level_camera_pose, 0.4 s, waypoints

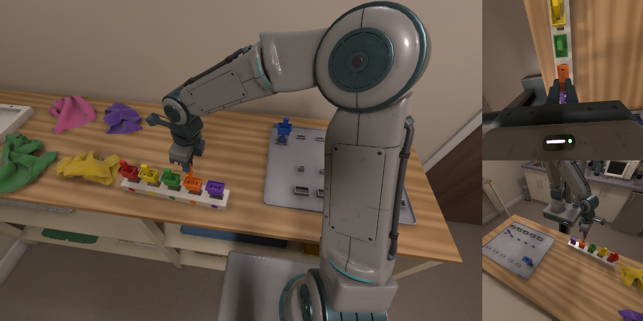R -155 528 389, -15 99 1, 22 3 98, 11. Base. Camera 1573, 0 79 61, 100 0 0
R461632347485599501522503598011 B500500500

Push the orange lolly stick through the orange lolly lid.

R461635347485599501522503598000
